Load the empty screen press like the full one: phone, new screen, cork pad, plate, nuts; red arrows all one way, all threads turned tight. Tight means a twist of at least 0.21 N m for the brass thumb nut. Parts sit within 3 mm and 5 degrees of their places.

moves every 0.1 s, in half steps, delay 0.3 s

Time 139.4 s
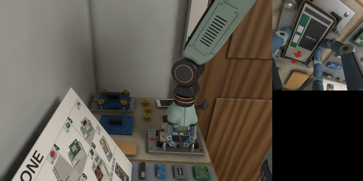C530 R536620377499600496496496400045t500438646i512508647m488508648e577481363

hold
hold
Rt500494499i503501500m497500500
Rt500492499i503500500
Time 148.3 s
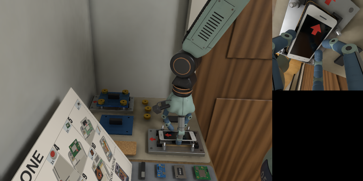C530 R537618390500600502502498600043t500446647i514511647m486510647e578481366

R499496492518502497500
R500496494516502498500
R499498496511502500500
hold
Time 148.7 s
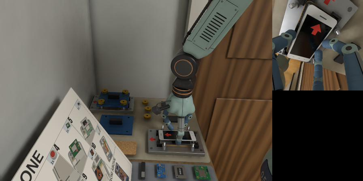C530 R537617390501600507503493600043t500446647i514511647m486510647e578481364

R500500500500500500500
hold
hold
R500502500
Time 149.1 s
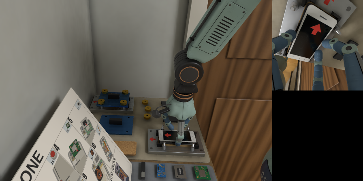C530 R536617389501599516504484599043t500446647i514511647m486510647e578480362

R500506500
hold
hold
hold
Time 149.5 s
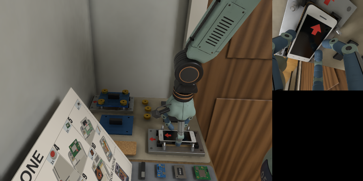C530 R537617389501599515504485599043t500446647i514511647m486510647e578480362

R500498500
R500494500
hold
hold
hold
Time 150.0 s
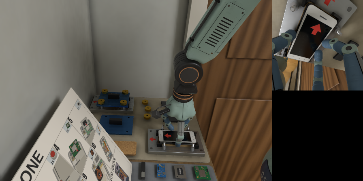C530 R537617389501599515504485599043t500446647i514511647m486510647e577481362

R500504500503498501500
R500506500
R499504498
hold
R500502500
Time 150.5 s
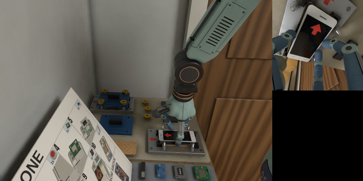C530 R536617389501599516504484599043t500446647i514511647m486510647e578480362

hold
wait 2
R500498500i500499499
R500494500i500500499
hold
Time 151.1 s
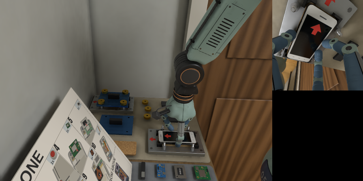C530 R536618389500599516503484599043t500446647i514511647m486510647e577481362

Rm501497499
hold
hold
R498502501499500496500
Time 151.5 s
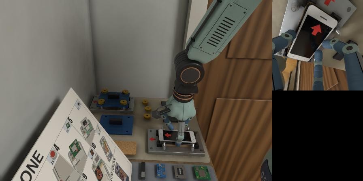C530 R536617389500599516503484599043t500447647i514511646m486511647e578480362

R498506501497500493500
hold
hold
hold
hold
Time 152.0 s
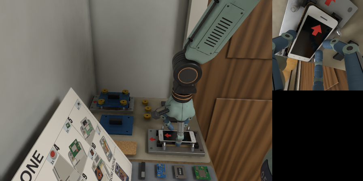C530 R536618389503599515503485599043t500447647i514512646m486511647e576481362

R500500500500502500500
hold
hold
R500498500
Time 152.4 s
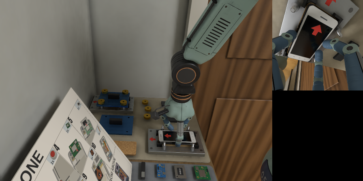C530 R536618389504599515503485599043t500447647i514512646m486511647e576481362

R500494500
hold
hold
hold
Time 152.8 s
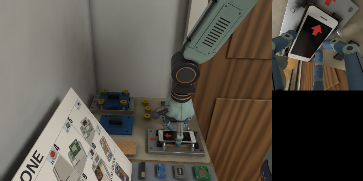C530 R536617389504599515504485599043t500447647i514512646m486511647e576481362

R502504499
R501508497501498502500
hold
hold
hold
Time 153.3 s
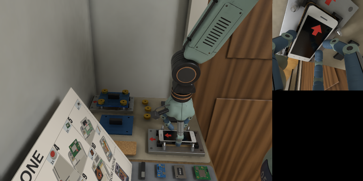C530 R537617389504599515504485599043t500447647i514512646m486511647e577481362

R499500503
hold
R499500503502502499500
hold
R500502500500500500500
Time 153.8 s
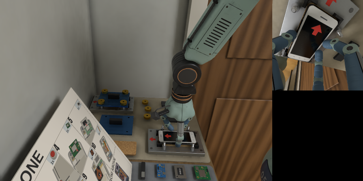C530 R536618389503599515503485599043t500447647i514512646m486511647e576481362

hold
hold
R500498500
R500494500
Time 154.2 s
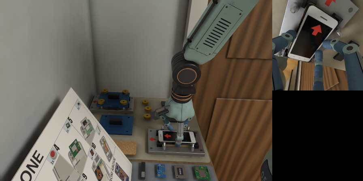C530 R536618389503599515504485599043t500447647i514512646m486511647e576481362

hold
hold
hold
R501504502493500498500
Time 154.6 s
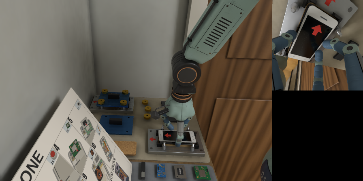C530 R536617389503599515504484599043t500447647i514512646m486511647e577481362

R499508503485500499500
R500510504483500500500
R499508503484500502500
R498504501490500502500
R500502500
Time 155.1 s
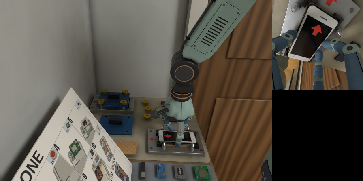C530 R536618389504599510504490599043t500447647i514512646m486511647e576482364

hold
hold
R500502500496500500500
R502504499494498500500
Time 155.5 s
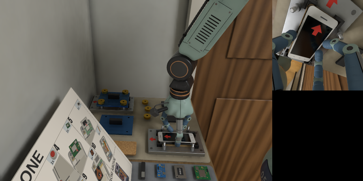C530 R536619389503600503503497600043t500448647i514512646m486511647e575483366

hold
R500504500498500501500i500499500
R500504500m500498500
hold
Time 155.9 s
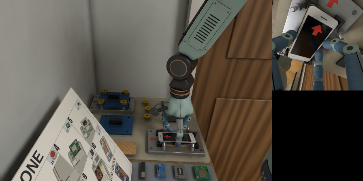C530 R536619389503600500503500600043t500448647i514512646m486511647e575483367

Rt500494500i502501500m498501500
hold
Rt500494500
Rt500494500i502501500m498501500
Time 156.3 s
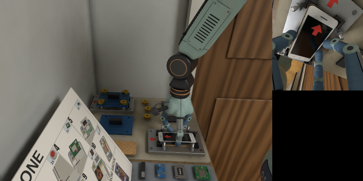C530 R536619389503600500503500600043t500447647i515512646m486512647e575483367

Rt500494500
Rt500494499i502501500
Rt500495499m497501500
hold
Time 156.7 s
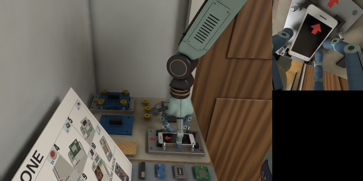C530 R536619389503600500503500600050t500439647i515512645m486512646e575483367

hold
Rt500499500i504502501m496503501
hold
Rt500499500
Ri504502501m496503501
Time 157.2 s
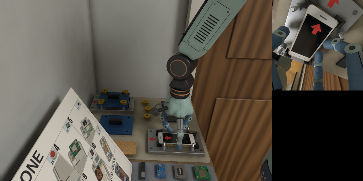C530 R536619389503600500503500600056t500433646i516513644m484513645e575483367

Rt500498501i509505503m494504503
R498502507t500498500i513507503m492505503
R499498513i516509504m498501501
R495476510i517508504m500498500
R484454502i512504502m503497499
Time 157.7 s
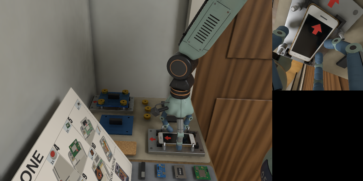C530 R537619389503600500503500600061t500432647i517513644m480516647e575483367

R448454492i497496499m502497499
R407466486t500501500i487489496
R382484482501500502500m499499499
R376496482i494495499
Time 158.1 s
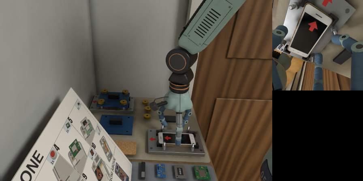C530 R535614391503600500503500600075t500430647i532523648m478516648e578481366

R373500481t500501500i500499501
R378504482500500504500m499499500
R398516485
R427530489i501500500
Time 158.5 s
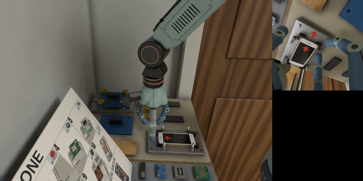C530 R512610387502600500503500600063t500431646i521513645m479514646e569486364

R459538494
R485538499
R498522501
R502508499
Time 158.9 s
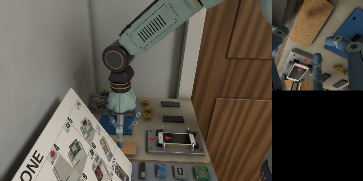C530 R490613383501600500503500600064t500432646i522513646m478513646e557498364

hold
hold
Ri494497500m506497500
hold
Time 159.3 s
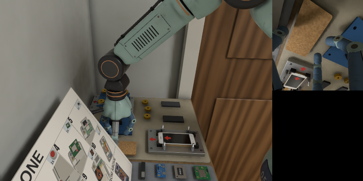C530 R488618382500600500503500600064t500432646i523513646m478513646e554502365

Rm505497500
hold
Ri499499500
hold
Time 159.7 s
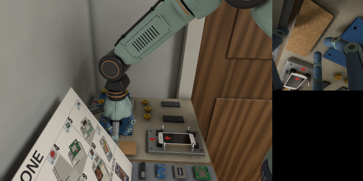C530 R488618382500600500503500600057t500432646i518510646m483510647e554501365

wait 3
R497510499501502502500t500499500
R497522497
R497526497t500499500
R499522498t500499500
R500512500t500499500
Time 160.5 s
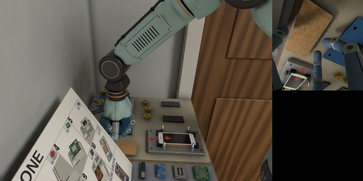C530 R488619382500600500504500600055t500432646i517510646m484510646e554502365

R500504500t500499500
Rt500499500
hold
Rt500507501
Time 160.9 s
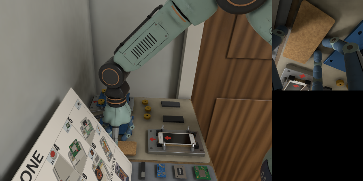C530 R487623382500600500504500600056t500430647i517510646m484510646e552504365

hold
Rt500507501
Rt500505500
Rt500504500
Rt500504500
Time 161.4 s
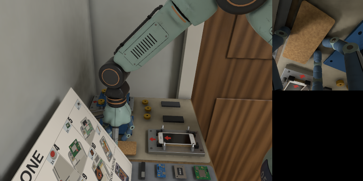C530 R487623382499600500504500600053t500436647i517510646m484510646e552504365

Rt500504499i499500500
Ri499499500
Rt500505500i499498500m500498500
Rt500507500i499497500
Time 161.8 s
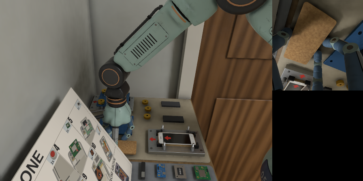C530 R487623382499600500504500600050t500439647i517510647m484510647e552504365

Rt500508500i500496500m500496500
hold
hold
R503472501
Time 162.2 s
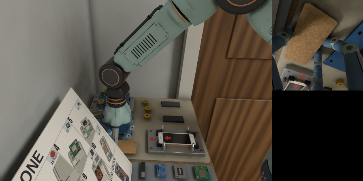C530 R487623382499600500504500600050t500441647i517511647m483511647e552504365

R509446501
R536436506
R570442510502500499500
R592464512
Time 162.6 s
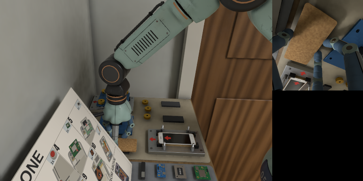C530 R487619382499600500504500600050t500442646i517511648m483511647e553503365

R603488513501500497500
R606498516503500497500
R606500516
R606502516
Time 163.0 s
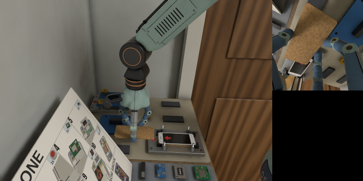C530 R504609384499600501504499600050t500442646i517511648m483511647e565490364

R601506513504500499500
R576518510
R543530505
R518534504
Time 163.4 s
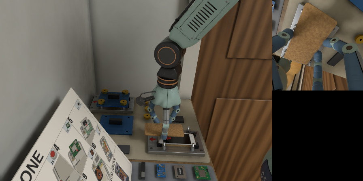C530 R527610389499600503504497600050t500442646i517511648m483511647e577481363

R507530502
R500518500
hold
hold
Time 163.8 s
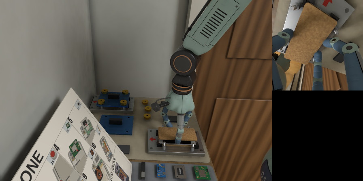C530 R536616390500600504504496600049t500442646i517511648m483511647e579480365

R500498500
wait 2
R500510500
R500516500
R500512500
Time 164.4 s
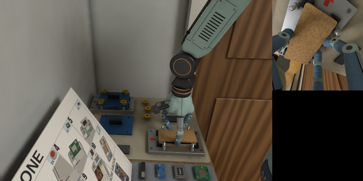C530 R536617390500600504504496600049t500442646i517511648m483511647e578481365

hold
hold
Rt500494500i502500500m498500500
hold
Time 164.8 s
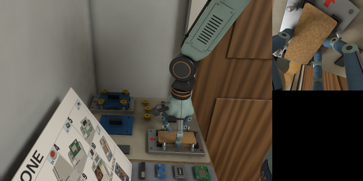C530 R536620390500600504504496600049t500442646i517511648m483511647e576482366

Rt500494499
Rt500494499
Rt500497500i502500500
hold
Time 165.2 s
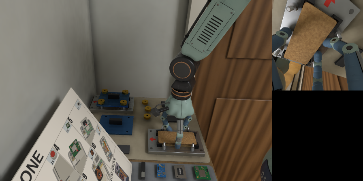C530 R536620390500600504504496600054t500436646i517511647m482511648e576482366

Rt500499501
Rt500498500
Rt500498500i502500500
Rt500497500
hold
Rt500498500
Rt500502500
R500500506t500502500
